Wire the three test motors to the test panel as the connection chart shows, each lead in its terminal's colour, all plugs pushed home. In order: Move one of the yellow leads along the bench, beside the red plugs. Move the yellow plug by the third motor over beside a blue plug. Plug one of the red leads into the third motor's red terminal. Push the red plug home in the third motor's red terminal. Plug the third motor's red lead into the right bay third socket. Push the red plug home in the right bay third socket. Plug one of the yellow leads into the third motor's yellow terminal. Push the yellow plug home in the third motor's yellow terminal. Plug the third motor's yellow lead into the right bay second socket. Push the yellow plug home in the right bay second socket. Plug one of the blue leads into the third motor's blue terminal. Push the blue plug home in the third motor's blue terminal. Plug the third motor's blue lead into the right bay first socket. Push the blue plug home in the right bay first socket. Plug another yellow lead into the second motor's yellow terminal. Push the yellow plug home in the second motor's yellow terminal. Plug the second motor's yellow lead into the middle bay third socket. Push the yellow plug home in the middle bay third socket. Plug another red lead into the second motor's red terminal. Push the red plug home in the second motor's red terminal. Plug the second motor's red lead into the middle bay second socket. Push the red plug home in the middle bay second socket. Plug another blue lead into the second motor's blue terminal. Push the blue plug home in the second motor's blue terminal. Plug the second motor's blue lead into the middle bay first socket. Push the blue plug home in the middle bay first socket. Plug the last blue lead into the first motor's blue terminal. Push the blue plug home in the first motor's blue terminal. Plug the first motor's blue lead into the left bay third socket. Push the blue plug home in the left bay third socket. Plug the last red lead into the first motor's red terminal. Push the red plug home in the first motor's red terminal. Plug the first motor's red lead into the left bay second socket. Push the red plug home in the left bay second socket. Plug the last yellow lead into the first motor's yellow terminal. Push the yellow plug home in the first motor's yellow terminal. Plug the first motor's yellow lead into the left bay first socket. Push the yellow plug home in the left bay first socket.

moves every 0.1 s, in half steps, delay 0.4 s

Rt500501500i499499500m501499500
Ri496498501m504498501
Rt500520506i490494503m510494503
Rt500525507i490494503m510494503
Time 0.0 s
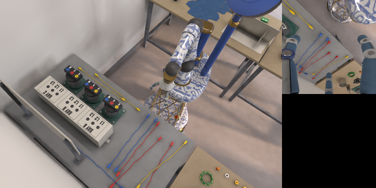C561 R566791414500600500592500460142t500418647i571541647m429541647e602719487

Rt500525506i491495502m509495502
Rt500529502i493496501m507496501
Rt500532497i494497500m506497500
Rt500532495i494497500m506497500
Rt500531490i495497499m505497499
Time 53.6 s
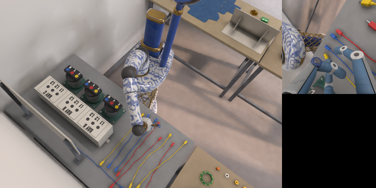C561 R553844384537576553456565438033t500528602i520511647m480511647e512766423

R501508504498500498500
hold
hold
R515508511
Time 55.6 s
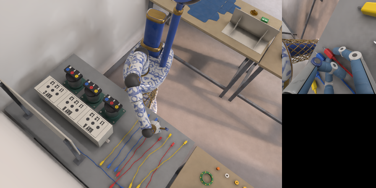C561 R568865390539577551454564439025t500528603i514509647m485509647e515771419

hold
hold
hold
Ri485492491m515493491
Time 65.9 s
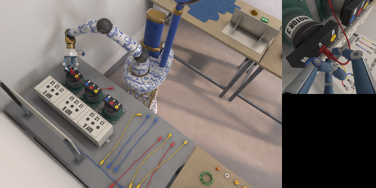C561 R407825471506557418498418443028t500527600i517507643m482509644e468745501

hold
hold
R500496500504500501500
R500492498511500504500
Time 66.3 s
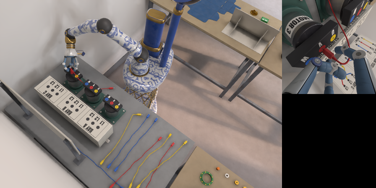C561 R407825471506557418498418443034t500528602i521512646m479512647e468745501

R500488498513500505500
R500488498513500505500
R498490500513500505500
R498490498512500506500
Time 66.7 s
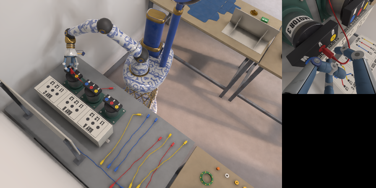C561 R407825471506560420499420440034t500528602i520512646m480512647e469743500

hold
hold
hold
Ri493496501m508495500
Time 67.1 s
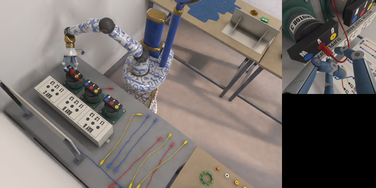C561 R406823471503567425502425433034t500528602i520512646m480512647e472741498

Ri486492494m515492493
Ri485492492m515492492
Ri485492491m514492491
Ri486492490m514492490
Rm514494490
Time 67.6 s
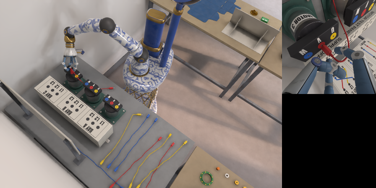C561 R406822470503568427502427432032t500528602i519511647m481511647e473740497

R500500502502500500500i485494490
Rt500500498m514496491
Ri485496491
Rt500500498
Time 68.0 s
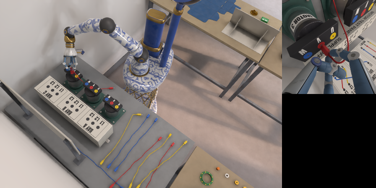C561 R407822470503568426502426432017t500528602i511504643m491503642e473740497

hold
hold
R500508498
R499514494
R499522496
